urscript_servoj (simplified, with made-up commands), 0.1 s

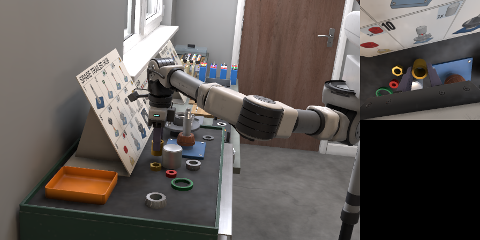R joints -50 101 84 98 78 94 -49, 753 0 48, 0 0 -100, 1 -100 0, 35. Torso joints 648. Base. Camera 582 1265 567, 8 -94 -33, -99 -11 7
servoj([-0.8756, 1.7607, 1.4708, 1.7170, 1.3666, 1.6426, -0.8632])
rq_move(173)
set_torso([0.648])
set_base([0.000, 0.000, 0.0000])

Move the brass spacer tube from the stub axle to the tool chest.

servoj([-0.8813, 1.7408, 1.4937, 1.7320, 1.3952, 1.6147, -0.8661])
rq_move(139)
